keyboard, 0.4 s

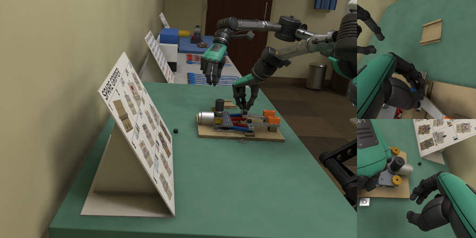R 152 318 1291, 0 100 2, -50 1 -87, 20, tips 15 29 124, 23 64 125, 6 65 125, -10 40 66, -22 39 60. L 261 386 1218, 2 100 0, 64 -1 -77, 5, tips 15 -36 124, 24 -56 125, 6 -56 124, -10 -43 56, -22 -42 51. Base. Camera 446, 2 35 94, 100 -5 0

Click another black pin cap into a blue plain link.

L> d1 f1 w2 x5
